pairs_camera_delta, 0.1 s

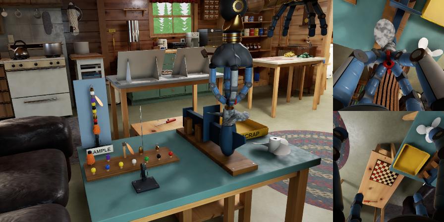R 535 -321 1066, 3 96 29, -100 4 0, 195, tips 0 -110 179, 109 0 179, 0 109 179, -109 0 179. L 208 -40 861, 3 96 29, 5 -29 96, 17, tips 0 18 178, 18 0 178, -1 -18 179, -19 1 178. Camera 439, -3 -96 -29

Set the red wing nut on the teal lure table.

R: position x=+0 y=+0 z=+0 | L: position x=+0 y=+0 z=+0 rotation rx=-0.9 ry=-23.2 rz=-7.0 grip=-15 thumb thumb_x=+1 thumb_y=-17 thumb_z=-10 index index_x=-23 index_y=-1 index_z=-14 middle middle_x=+0 middle_y=+26 middle_z=-16 ring ring_x=+26 ring_y=-1 ring_z=-16
